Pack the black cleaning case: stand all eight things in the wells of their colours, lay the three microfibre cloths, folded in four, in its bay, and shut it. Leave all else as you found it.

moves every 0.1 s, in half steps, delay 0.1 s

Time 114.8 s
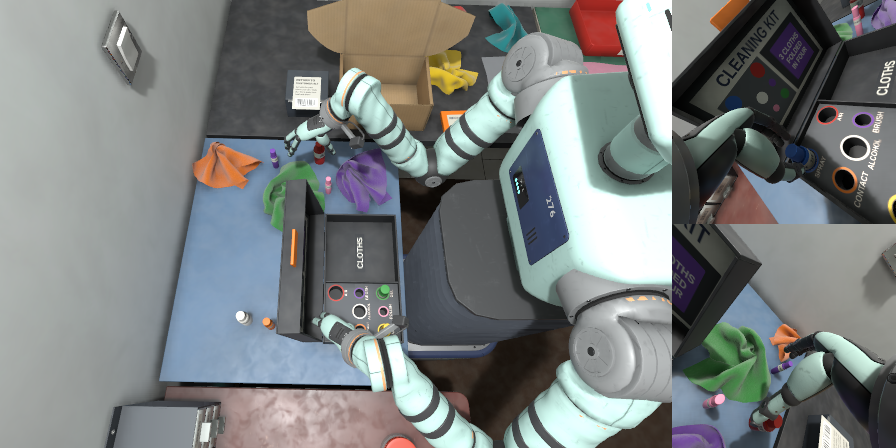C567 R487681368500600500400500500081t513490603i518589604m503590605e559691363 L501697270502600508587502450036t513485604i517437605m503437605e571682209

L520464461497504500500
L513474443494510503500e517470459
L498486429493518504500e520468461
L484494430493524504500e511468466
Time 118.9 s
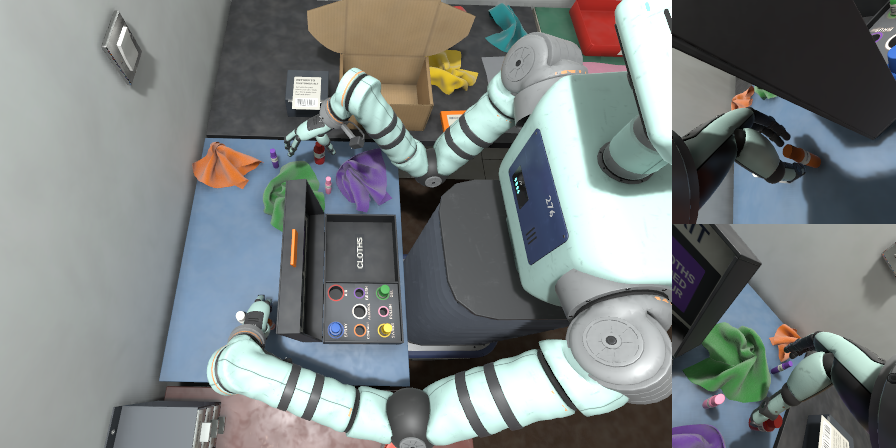C567 R487681368500600500400500500081t513490603i518589604m503590605e559691363 L464702274500600500501500400036t513485604i517437605m503437605e531663231

hold
L503502500
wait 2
Lt500497500i500502500m500502500
Lt500495500i500505500m500504500
Lt500495500
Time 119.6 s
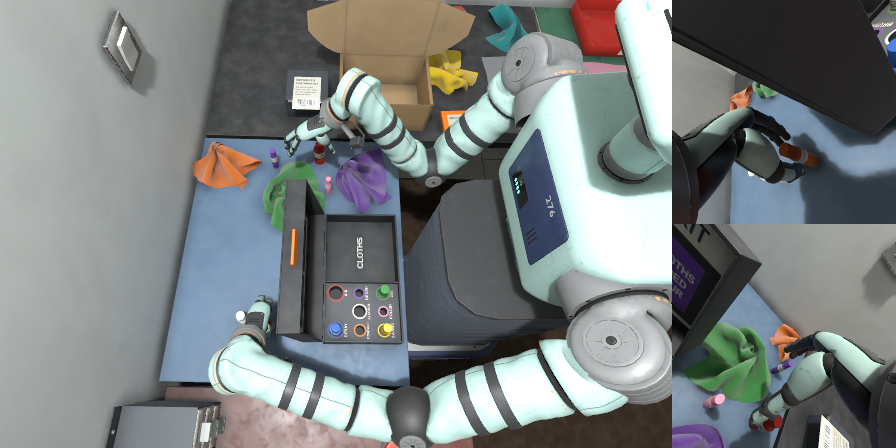C567 R487681368500600500400500500081t513490603i518589604m503590605e559691363 L464704274500600500501500400035t513485604i517437605m503437605e531663232

Lt500495500i500504500m500504500
Lt500496500i500504500m500504500
Lt500496500i500504500
Lt500496500i500504500m500504500
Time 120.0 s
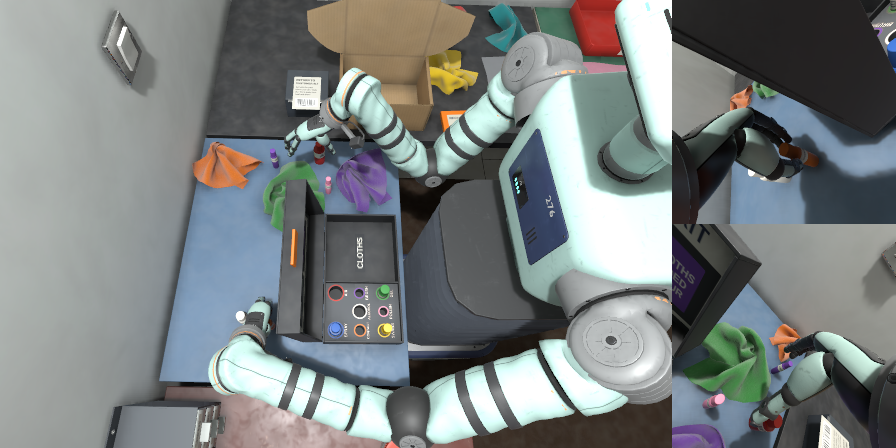C567 R487681368500600500400500500081t513490603i518589604m503590605e559691363 L464704274500600500501500400025t513479604i517442605m503442605e531663232

Lt500496500i500504500m500504501
Lt500496500i500505500m500504501
Lt500496500m500504500
Lt500496500i500505500m500505500
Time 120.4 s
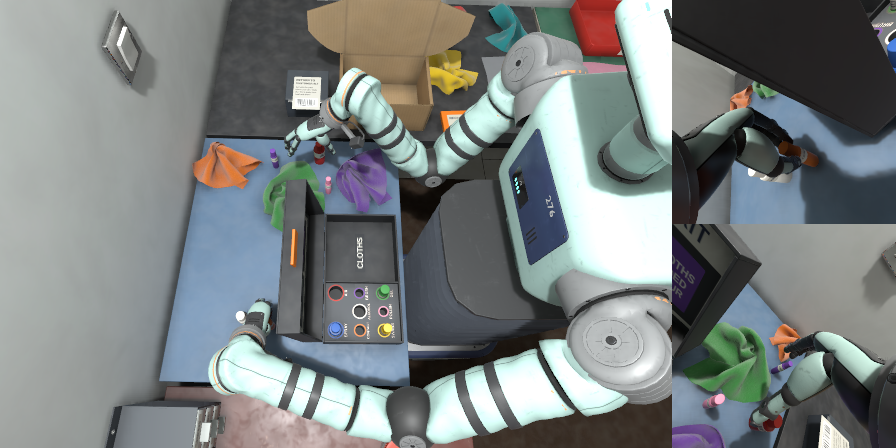C567 R487681368500600500400500500081t513490603i518589604m503590605e559691363 L464704274500600500501500400017t513476604i517446605m503446605e531663232

Lt500501500i501500500m500506500
Li500499500
Lm500506500
Lm500506500
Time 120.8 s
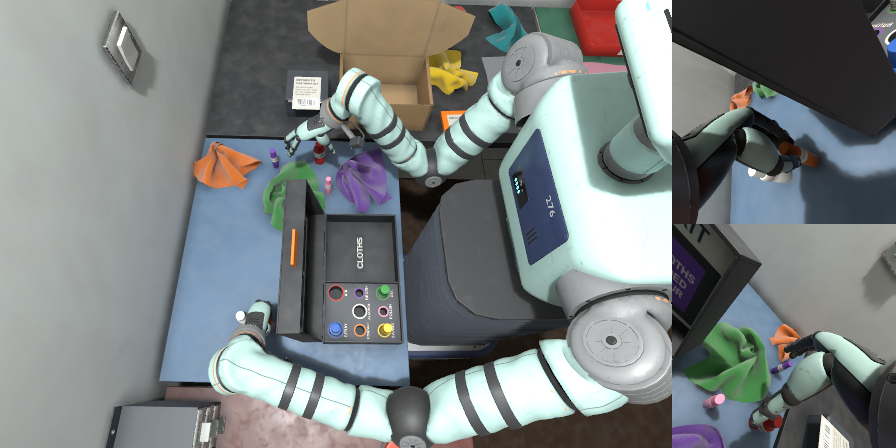C567 R487681368500600500400500500081t513490603i518589604m503590605e559691363 L464704274500600500501500400013t513475605i518448606m503452606e531663232

Lt500495499i500504499m500501499
Lt501490498i500507498m500501498
hold
hold
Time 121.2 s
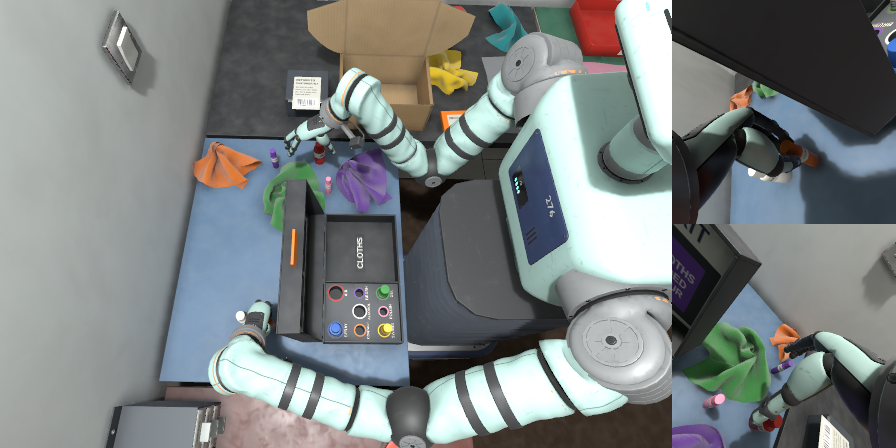C567 R487681368500600500400500500081t513490603i518589604m503590605e559691363 L464704274500600500501500400009t513474604i518449605m503456605e531663232

Li499507498
hold
hold
L503496500t501492498m500501500
